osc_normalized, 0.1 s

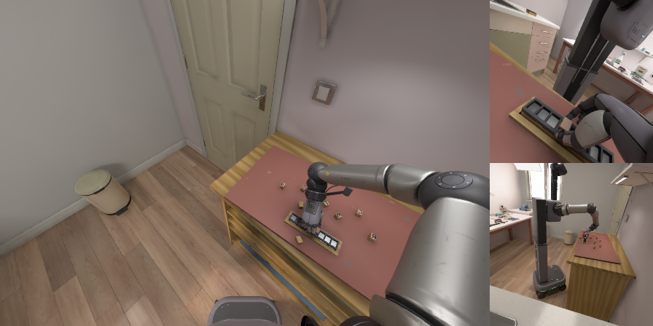R 348 -243 902, -23 -30 -92, -80 60 1, 10, tips 14 22 105, 13 54 105, 6 37 61, -8 34 54. Base. Head 0 48. Camera 128 -1 1488, 67 0 -74, 0 -100 0

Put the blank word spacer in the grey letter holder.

[0.000, 0.000, 0.000, 0.059, -0.053, -0.002, 0.77, 0.000, 0.000, 0.000, 0.000, 0.000, 0.000, 0.000, 0.000, 0.000, 0.000, 0.000, 0.000, 0.000, 0.000, 0.000, 0.000, 0.000]
